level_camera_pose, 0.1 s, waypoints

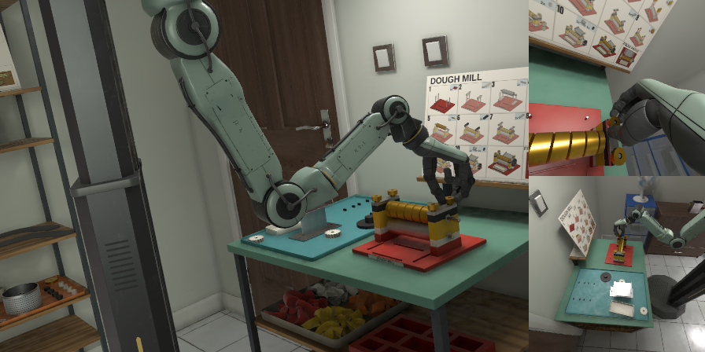R 390 392 1356, 0 100 0, 100 0 5, 16, tips 19 39 148, 30 75 150, 9 74 149, -13 49 72. Base. Camera 1300, -3 20 98, 99 16 0
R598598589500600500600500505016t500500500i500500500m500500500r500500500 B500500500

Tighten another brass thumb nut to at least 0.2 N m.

R598598589500600499599500488001t503528489i498485495m499487495r500501497
